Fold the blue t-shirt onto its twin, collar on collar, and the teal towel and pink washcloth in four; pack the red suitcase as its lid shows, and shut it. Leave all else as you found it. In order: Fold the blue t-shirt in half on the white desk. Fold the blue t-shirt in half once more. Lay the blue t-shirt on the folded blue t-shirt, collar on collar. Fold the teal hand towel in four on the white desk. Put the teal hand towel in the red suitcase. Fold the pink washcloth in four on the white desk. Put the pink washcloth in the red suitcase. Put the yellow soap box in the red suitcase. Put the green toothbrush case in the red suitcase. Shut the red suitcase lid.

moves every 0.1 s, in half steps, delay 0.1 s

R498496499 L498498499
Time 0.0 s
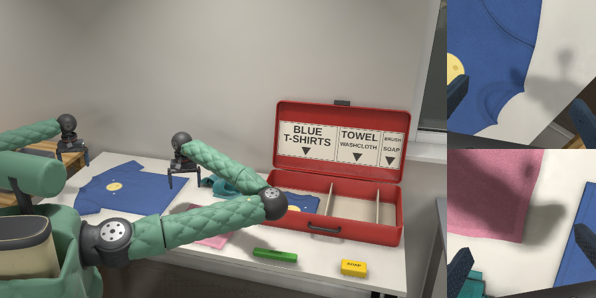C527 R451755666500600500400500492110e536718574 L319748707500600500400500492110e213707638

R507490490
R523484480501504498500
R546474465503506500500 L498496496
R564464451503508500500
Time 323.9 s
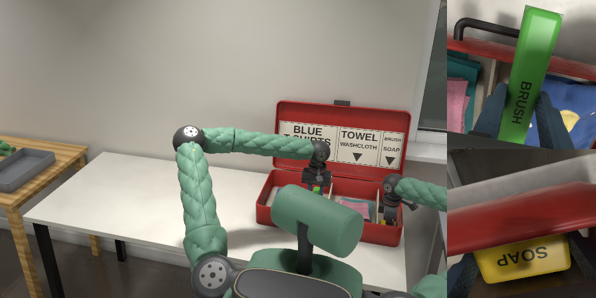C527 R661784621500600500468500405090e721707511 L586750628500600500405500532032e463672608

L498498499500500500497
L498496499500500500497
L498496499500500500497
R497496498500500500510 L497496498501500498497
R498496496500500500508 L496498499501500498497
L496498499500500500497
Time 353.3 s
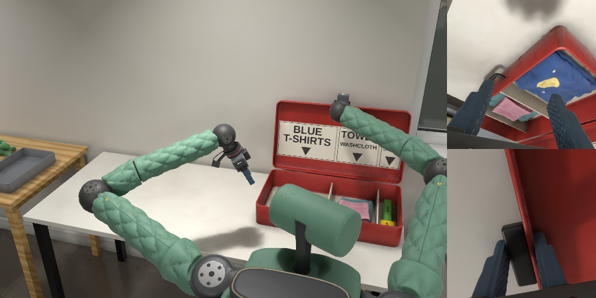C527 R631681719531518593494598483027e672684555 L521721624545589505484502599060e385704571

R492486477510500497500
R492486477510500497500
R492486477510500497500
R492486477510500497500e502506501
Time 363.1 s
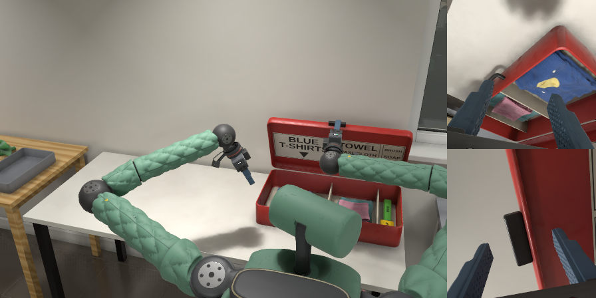C527 R611687661531482593506598517066e698690537 L521721624545589505484502599060e385704571

R494520475484500505500
R494520475484500505500
R494520475484500505500
R495520476484500505500
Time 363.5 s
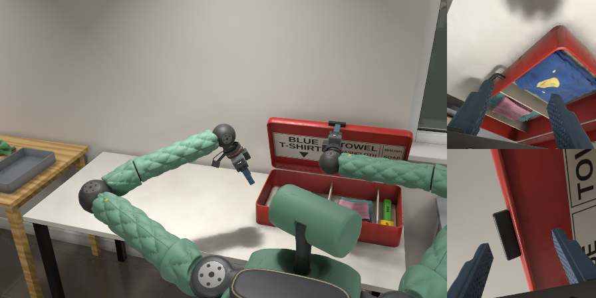C527 R610691657531494595502600506066e699690536 L521721624545589505484502599060e385704571

R494522475485500506500
R495520476486500505500
R497516480489500504500
R498510486493500502500
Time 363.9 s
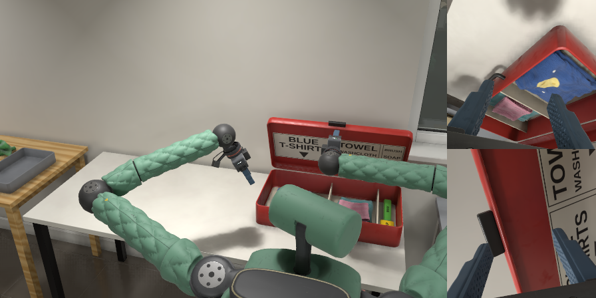C527 R608696653531505595498600495066e699690535 L521721624545589505484502599060e385704571

R497506490496500502500e492500507
R499500494
hold
hold
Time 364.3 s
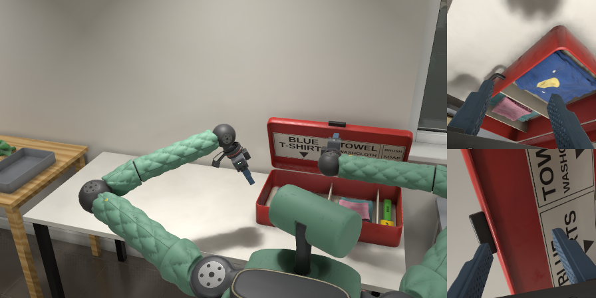C527 R608698651531508595497600492066e699689535 L521721624545589505484502599060e385705571

hold
R503490500494500501495
R503484500486500505500
R502474501478500506495
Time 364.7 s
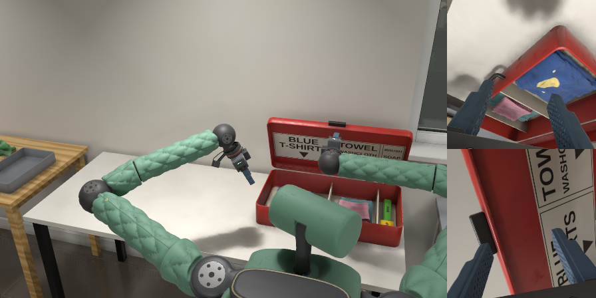C527 R608697652531513594496599488061e699688534 L521721624545589505484502599060e385705571

R500470503473500510495
R500466503470502510500
R500468503469500512494
R500466503470500510500e480472507
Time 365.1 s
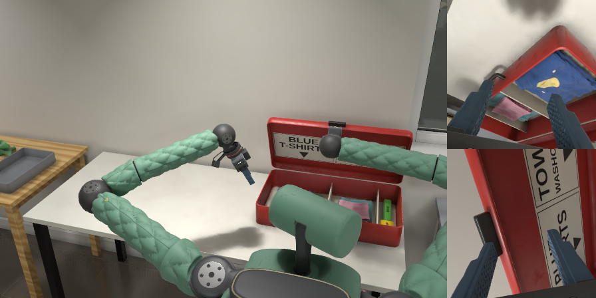C527 R608691653530533589489594468050e697682534 L521721624545589505484502599060e385705571

R503466502468500509500
R503466502468500509500
R504470505470500510495
R503474510470500510500
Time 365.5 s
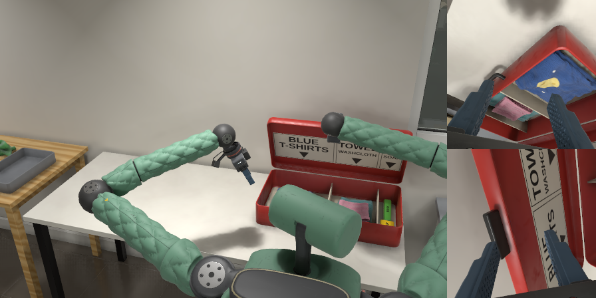C527 R608685654527554580483584448045e693677535 L521721624545589505484502599060e385705571

R505476514470500510495
R508476516469500512500
R507478518470500510500
R508480519470500510500
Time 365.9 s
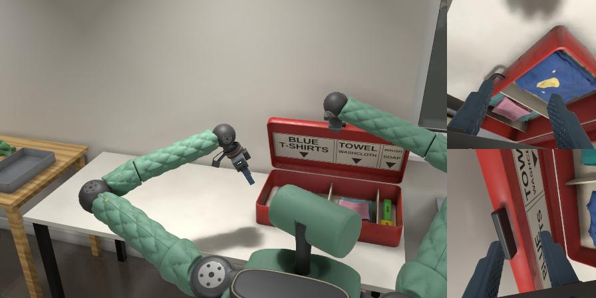C527 R609681658522572565478569431040e687674540 L521721624545589505484502599060e385705571

R508480519470500510500e455492534
R510482517470500510500e455492534
R508484516472500511496
R508494519477500508500
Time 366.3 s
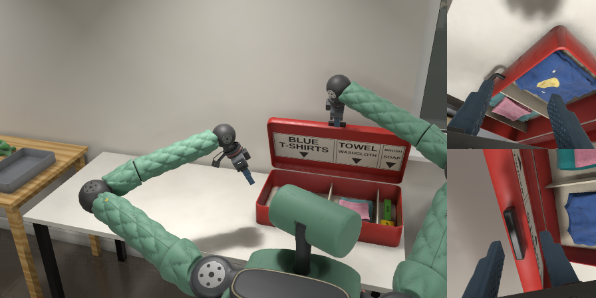C527 R611677663516586548473551418040e679672545 L521721624545589505484502599060e385704571

R510506520484500505500
R510520520
R508530516
R506530512500500500500
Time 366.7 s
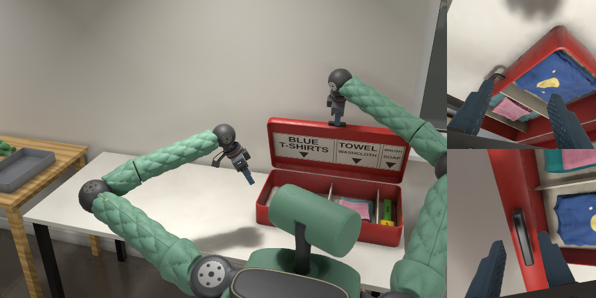C527 R612682667514590541472543414036e676674549 L521721624545589505484502599060e385704571

R505522506
R503508502
hold
hold
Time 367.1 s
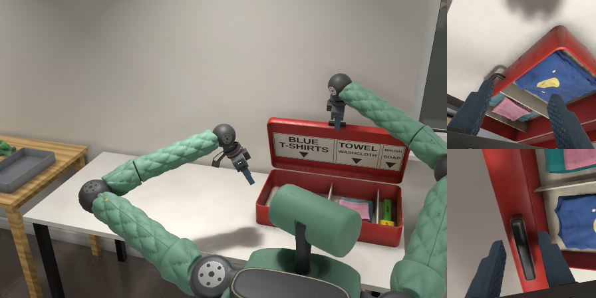C527 R613685669514590541472543414036e676676549 L521721624545589505484502599060e385704571

R501498496
R502498497500500500497
hold
hold
R501498496500500500497
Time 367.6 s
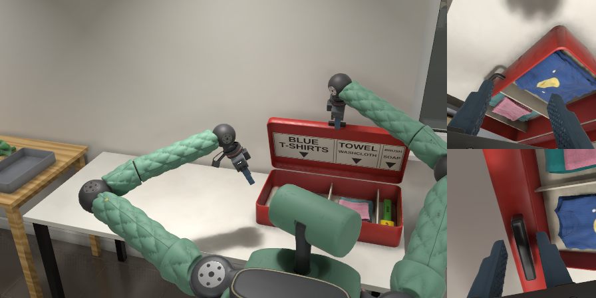C527 R613685669514590541472543414033e676676549 L521721624545589505484502599060e385704571

hold
R501496496500500500497
hold
R501496498502500501497
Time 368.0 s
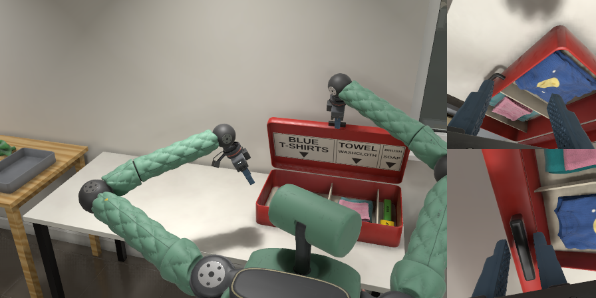C527 R613685668514590541472543414027e676676549 L521721624545589505484502599060e385704571

hold
R502498497500500500497
hold
R501496496500500500497
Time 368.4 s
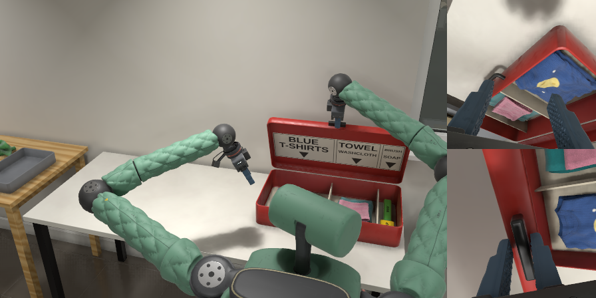C527 R613685669514590541472543414021e676676549 L521721624545589505484502599060e385704571

hold
R501496496500500500497
hold
R501498498500500500497
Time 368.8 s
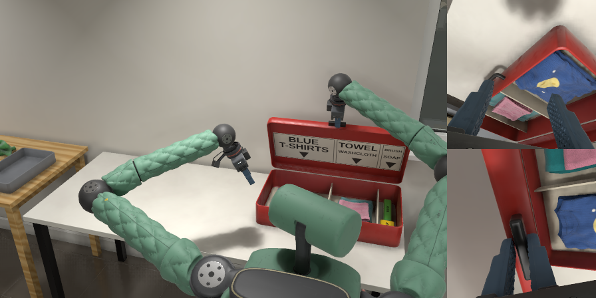C527 R613685668514590541472543414015e676676549 L521721624545589505484502599060e385704571

hold
R502498497500500500497
hold
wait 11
R499500492504500498500
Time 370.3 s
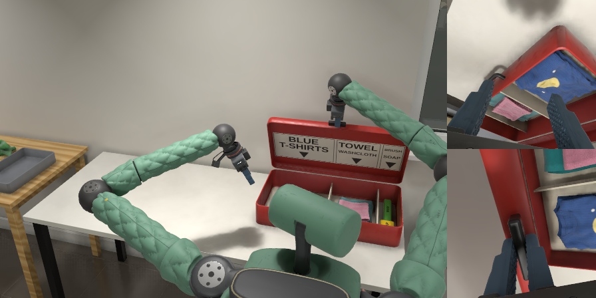C527 R613685668514590540472543414012e676676549 L521721624545589505484502599060e385704571

R496504485507500498500e505504496
R494508475511500498500
R491510468512500497500
R491512466514500495500
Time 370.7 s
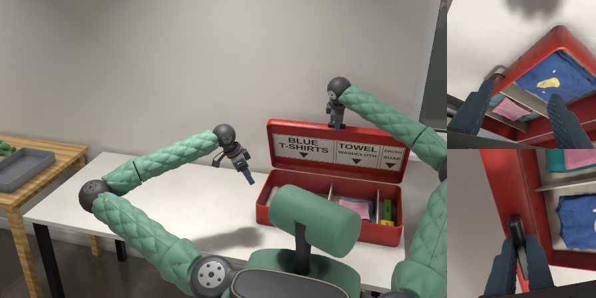C527 R611687664515587546472548417012e680677546 L521721624545589505484502599060e385704571

R491514468514500495500
R490514467512500497500
R490516467512500497500
R490516467512500497500
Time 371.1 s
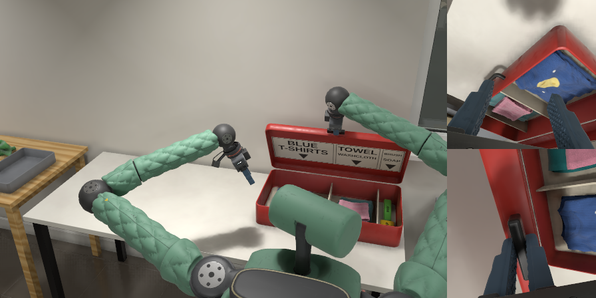C527 R609690658518583553474556422012e686678543 L521721624545589505484502599060e385705571

R491516468512500497500
R492516471512500497500e514508491
R491518468512500497500
R491520468512500497500
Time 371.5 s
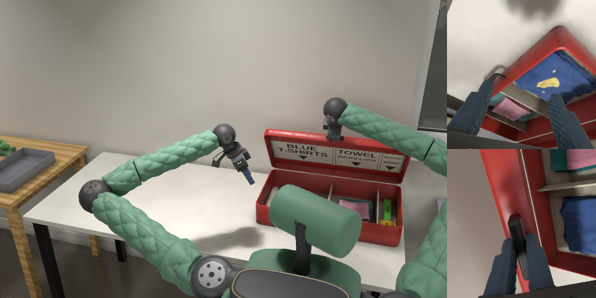C527 R607694652520577560476564427012e690679539 L521721624545589505484502599060e385705571

R491520468512500497500
R492520471512500497500
R492520471512500497500
R493520472512500497500
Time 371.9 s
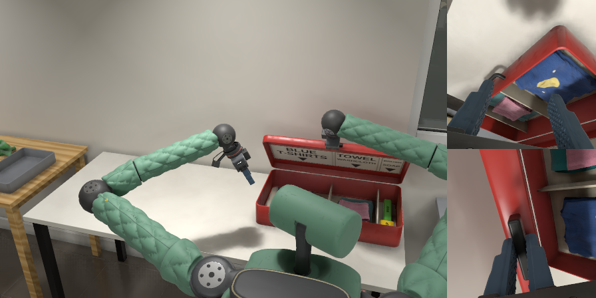C527 R605699646522571567477570432012e694681536 L521721624545589505484502599060e385705571

R493522472512500497500
R493522472512500497500
R492522474512500497500
R492524474512500497500
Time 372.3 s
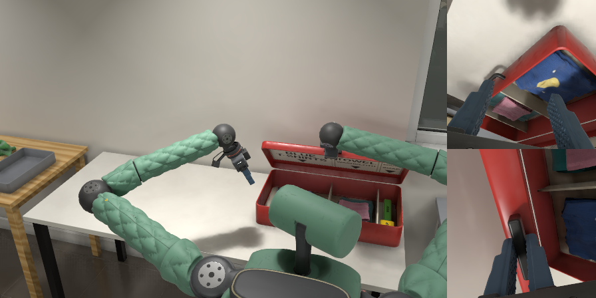C527 R603704641524565572479576439012e696683535 L521721624545589505484502599060e385705571

R492524474512500497500e507514500
R494524475512500497500e506510499
R494524478512500497500
R494526478512500497500
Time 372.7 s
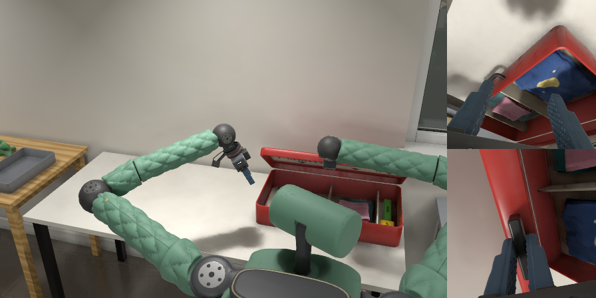C527 R602710636526558577482582445012e698684533 L521721624545589505484502599060e385705571

R494526478514500495500
R494526478514500495500
R496526479512500497500
R496528479512500497500
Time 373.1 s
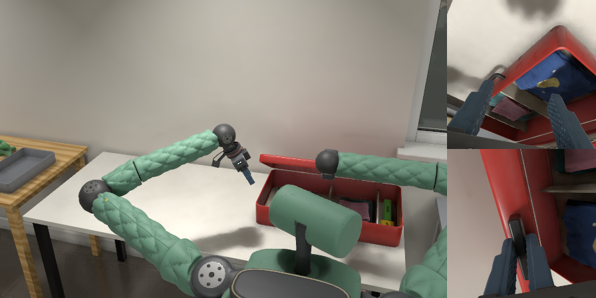C527 R600716632528550582484587453012e699687534 L521721624545589505484502599060e385705571

R496528479512500497500
R494528481512500497500
R496528482512500497500
R496530482512498497500
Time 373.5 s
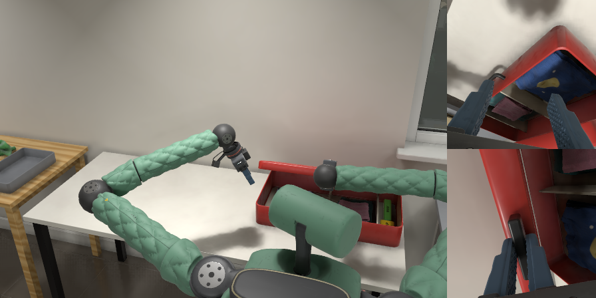C527 R599722628529542586486591460012e700691535 L521721624545589505484502599060e385705571

R496530482512500497500e497520510
R496528485514500495500
R496528485514500495500
R496530485512500497500
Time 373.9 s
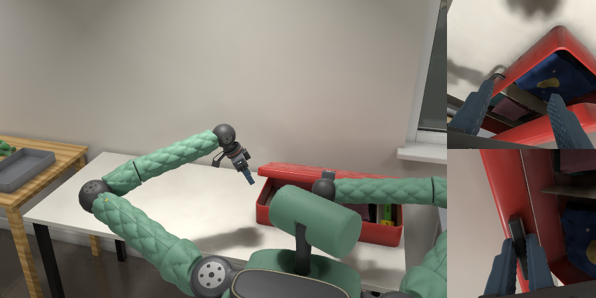C527 R598729625530534589489594468012e700694536 L521721624545589505484502599060e385705571

R496532485512500497500
R497530488514500495500
R497530488514500495500
R498532489512500497500e495522514
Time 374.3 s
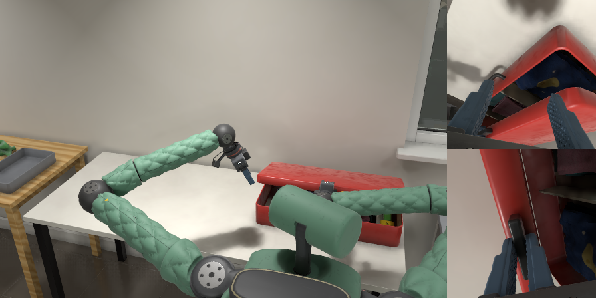C527 R597736622531525592492597476012e699699538 L521721624545589505484502599060e385705571

R498532489512500497500
R498532489514500495500
R499532492511500496500
R499524492510500497500
